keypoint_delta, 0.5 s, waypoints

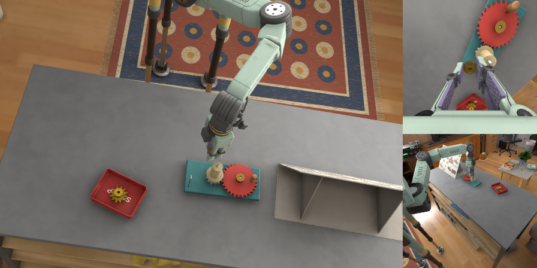R 208 1327 684, 0 100 1, 34 1 -94, 26. Base. Camera 1461, 11 87 48, 99 -13 0

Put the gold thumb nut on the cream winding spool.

R519484462490501483512500517 B500500500
